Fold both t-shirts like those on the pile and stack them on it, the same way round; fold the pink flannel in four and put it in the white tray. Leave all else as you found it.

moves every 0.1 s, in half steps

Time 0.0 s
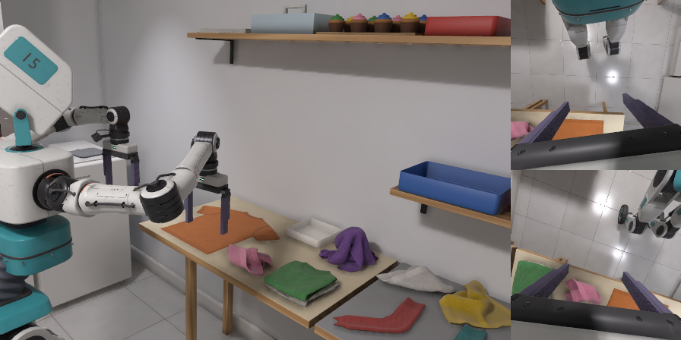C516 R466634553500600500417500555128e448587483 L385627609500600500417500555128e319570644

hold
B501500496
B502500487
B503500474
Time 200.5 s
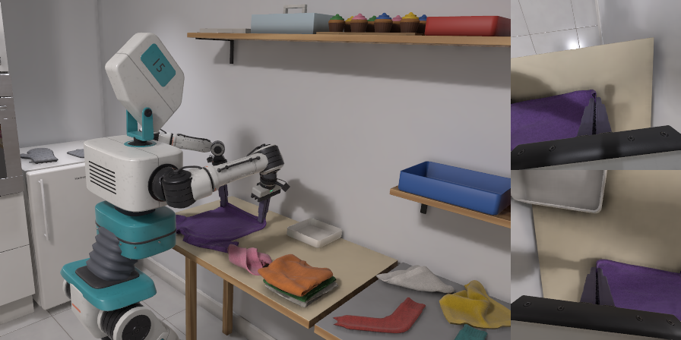C516 R512676667490597521430508429003e513586582 L471676708513599498570492571003e388598698

R506514506 L506516506
R506514506 L506514506
R504512504 L504512504
R503510503 L501510501
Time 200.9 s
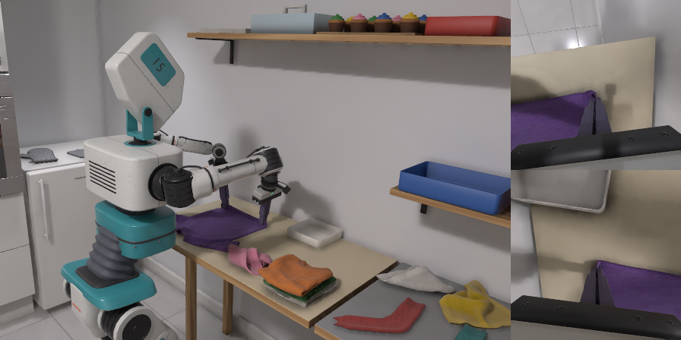C516 R513679668491597521430508429003e512588583 L472678709513599498570492571003e390600697

R501506501499500499500
hold
hold
hold
R499502499500500500510 L501500501500500500510
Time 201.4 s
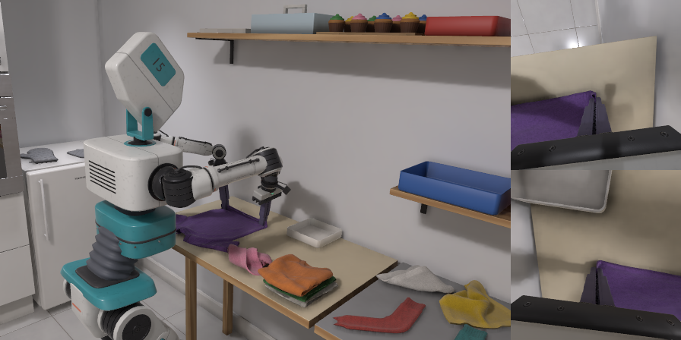C516 R514679668491597520430509429003e512588584 L472679709513599498570492571003e390600697

R499502499500500500507 L501500501500500500507
hold
hold
hold
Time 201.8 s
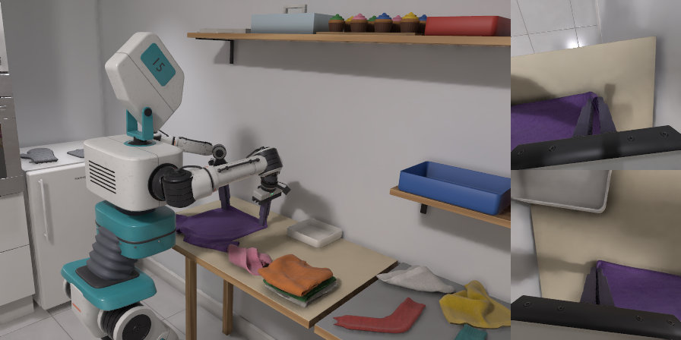C516 R514679668491597521430509429003e512588584 L472679709513599498570492571013e390600697

hold
hold
R500502500
R500500500500500500510 L500500500500500500511
hold
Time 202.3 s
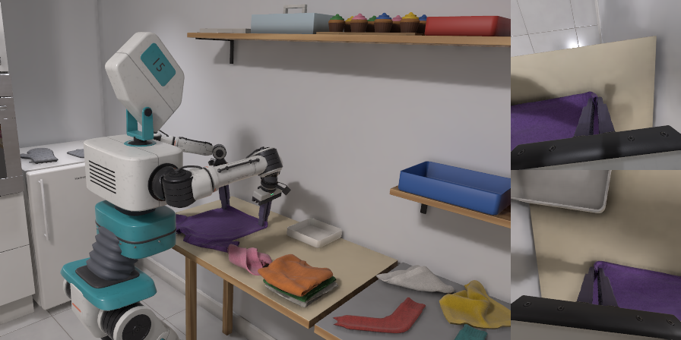C516 R514680668491597520430509429010e512588584 L472679709513599498570492571009e390600697

hold
hold
hold
hold
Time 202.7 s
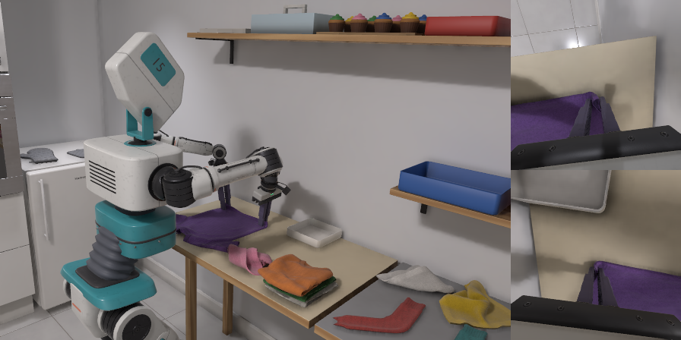C516 R513680668491597520430508429010e512588584 L472679709513599498570492571020e390600697

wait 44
R500500500500500500510 L500500500500500500510
hold
hold
hold
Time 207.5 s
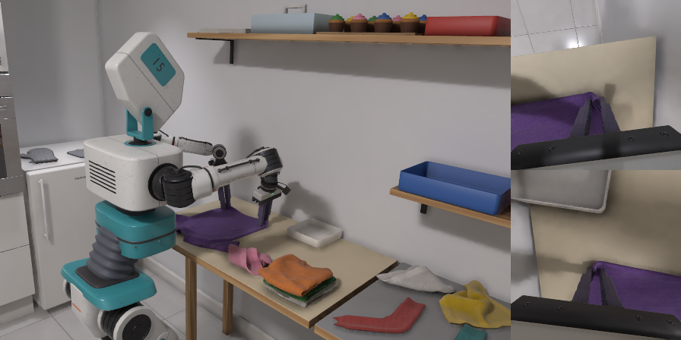C516 R514680668491597520430509429025e512588584 L472679709513599498570492571020e390600697

hold
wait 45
R501500501
R504500504503500497500 L504500504503500497500
R508498509506500494503 L508498509506500494500
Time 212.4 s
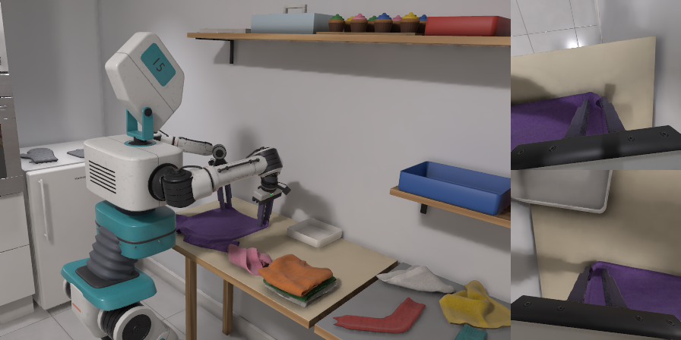C516 R514680668491597521430509429030e512588584 L472679709514599499570491571030e390600697

R514498514507500493500 L514498514507500493500
R520498520509500492500 L520498520507500493503
R522498523509500492500 L522498520507500493500
R522496520507500493500 L520496520509500492500
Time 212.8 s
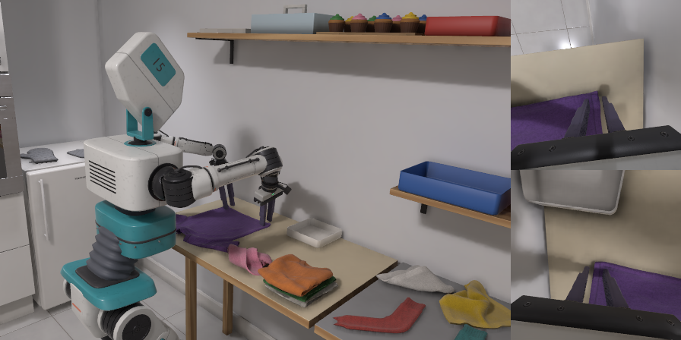C516 R518679672497596527431518430033e512588584 L476679713519598504569483570030e390600697

R515494516507500493500 L517494517509500492500
R508494511507500493500 L511494511507500493500
R506490506 L506490506
R504486501501500499503 L501486501
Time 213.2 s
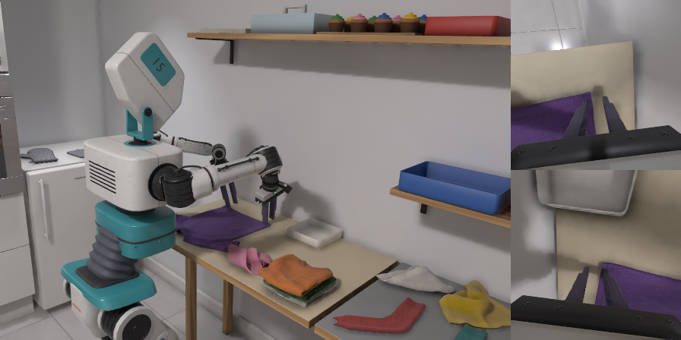C516 R520678675501595531432524431033e512587584 L479678716524597509568477569033e390600697

R500478500 L500478500
R497472497 L499472499
R496466496 L496466496e493476501
R496462496e497472494 L494462494500500500503
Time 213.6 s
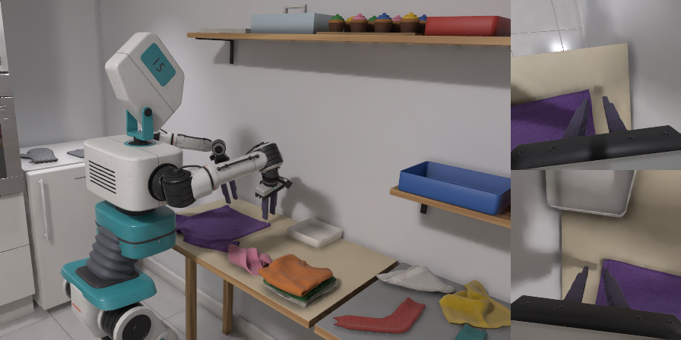C516 R520672675502595531432524431036e512584582 L479671716524597509568476569033e389597698

R494458494 L493458493
R490460493 L492460491
R494476494 L494476494
hold
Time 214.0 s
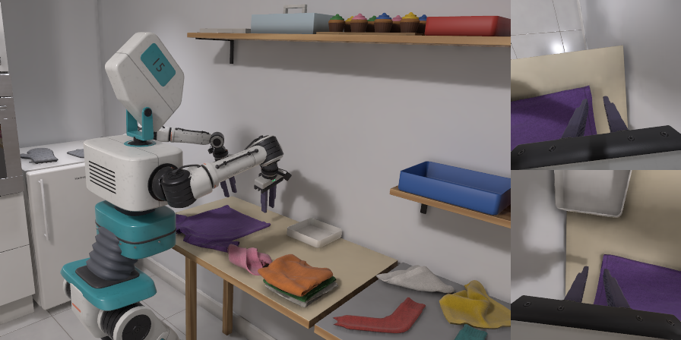C516 R519664673502595531432524431036e512578580 L477664714524597510568476569036e387592698

R500500500
hold
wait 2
B500500501
B500500509
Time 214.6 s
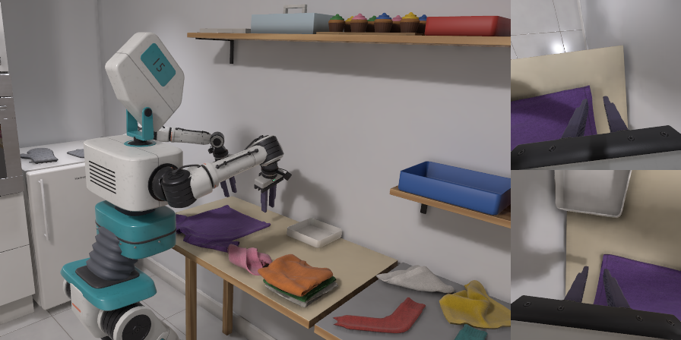C516 R519664673502595531432524431036e512578580 L477664714524597509568476569036e387592698

B500500524
R499500501 L497500503 B500500540
R497500503 B500500553
R497500503 B500500562
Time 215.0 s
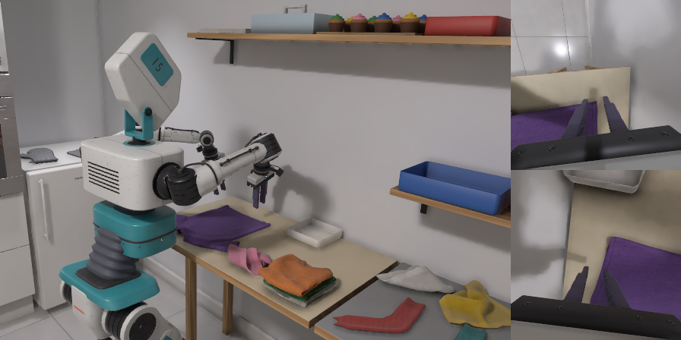C516 R507664686498595531440524423036e510578593 L461664722523597512560476576036e373592696

B500500566
L498500501 B500500564
B500500557
B500500545
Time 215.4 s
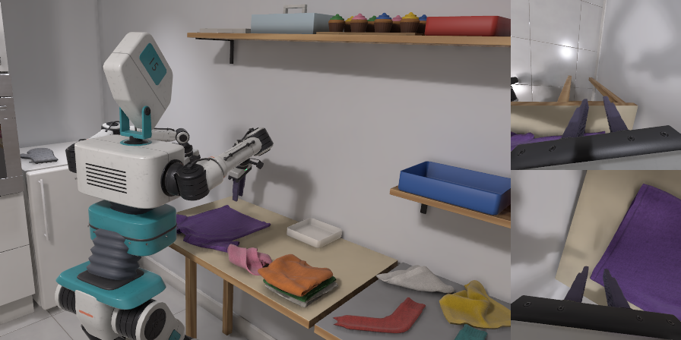C516 R482664706492595530456524413036e504578615 L430664732520597516544476586036e349592689

L502500499 B500500531
R502500499 L504500498 B500500514
R504500498 L505500498
hold
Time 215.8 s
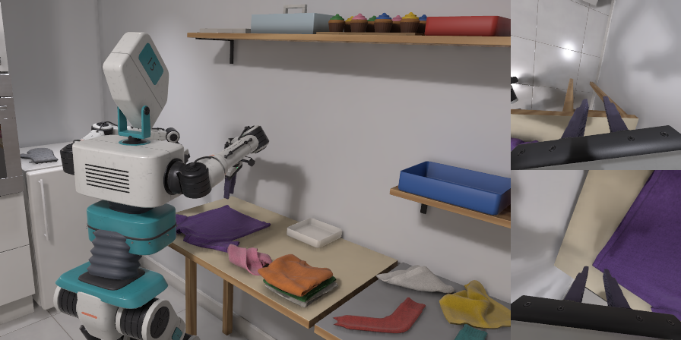C516 R475664710491595530461524411036e502578621 L421664734519597517539476589036e343593686

hold
L498500501
hold
hold
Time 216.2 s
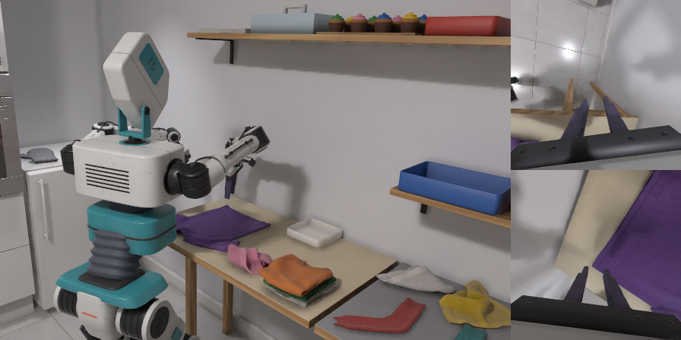C516 R475664710491595530461524411036e502578621 L422664734519597517539476589036e343592686

R498500501498490496500 L498496479496490500500
R496502502497480493500 L493492459492478501500
R496502502496476491500 L493492453490474502500
R499502503498476490500 L495494452489474500500
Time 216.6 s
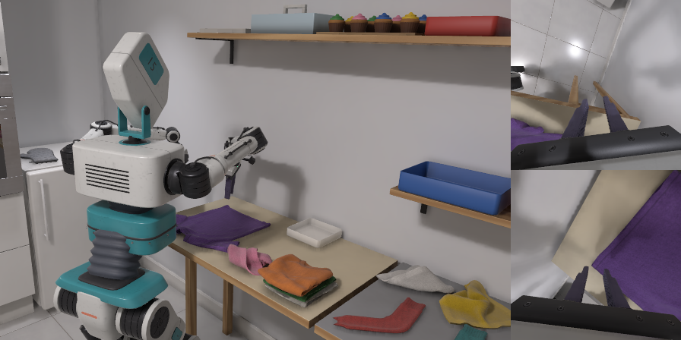C516 R475664710492596526476524406036e500579623 L421662725516598514525482595036e342591686

R499504503498476490500 L495496452489474500500
R496504502495476489500 L495496454489474500503
R496504502495476489500 L495496454490474502500
R496504502496476491500 L494498455490474502500e495488498
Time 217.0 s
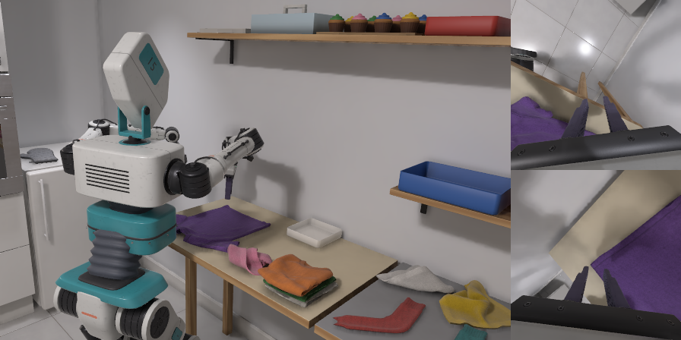C516 R474665711495597522496522403036e497581625 L420661715513599510505489599036e340590686

R499504503496476491500 L494498455489476500500e495486498
R499506503498476490500 L496498456489476500500
R496506502498476490500 L496500456489474500500
R496504502496478491500 L496500456489474500500
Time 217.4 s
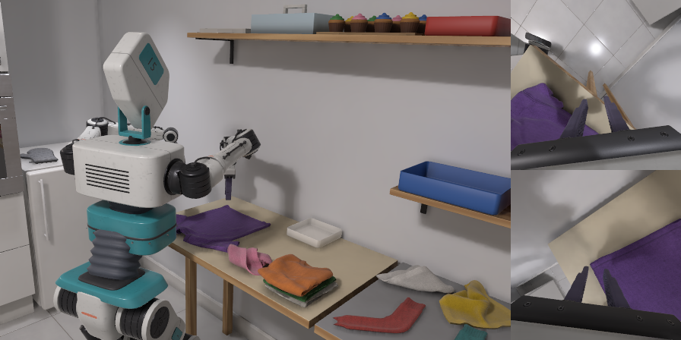C516 R474666711497598520513520403036e494582627 L419661706512599506488496599039e338588686

R497504503497478493500 L497502458492476501500
R497506503495478493497 L498502460493478503500
R497508503495478493500 L499504457494478502500
R496508502495478493500 L499506457494478502500
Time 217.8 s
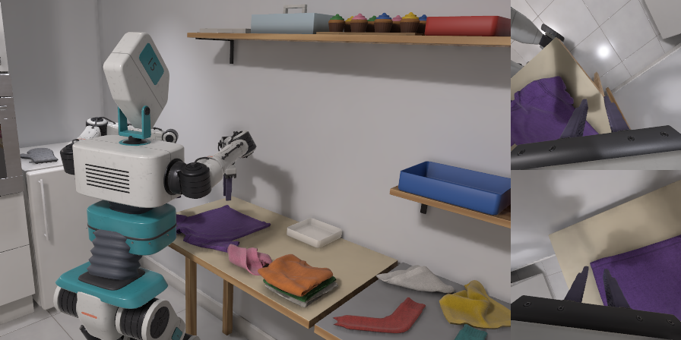C516 R473668712500599515532514407036e490585630 L418662696509600502469501595039e338587685

R496508502498478494500 L498508460494478502500
R497508503498480494500 L498508460492478501500
R499510503495480493500 L498510460492478501500
R497510503495478493500 L498512460494478502500e504498500
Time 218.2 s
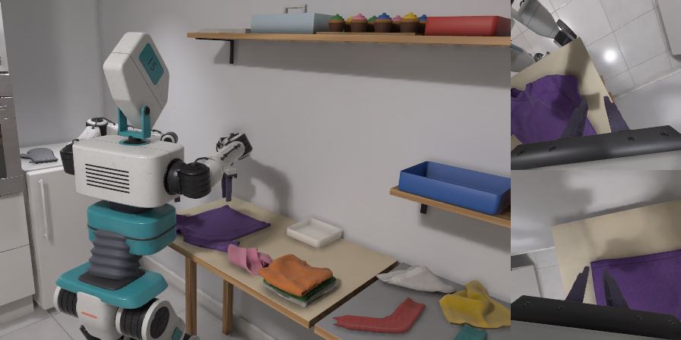C516 R472670712502599512548510413033e487587632 L418664687508600499453505588039e338588685

R496510502495478493500 L498514460494478502500e506492499
R497510503495478493500 L500514461494478502500e504498500
R496512502495478493500 L500514461494478501500
R497512503498478494500 L499516461494478501500
